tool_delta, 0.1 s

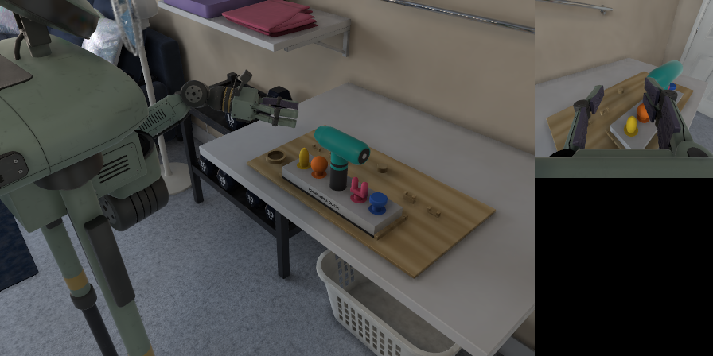R 35 540 1032, 98 19 -10, -10 -2 -99, 64. Base. Camera 738, -3 59 81, 100 5 0

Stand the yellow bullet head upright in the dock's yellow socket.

R504498498500499500505 B500500500
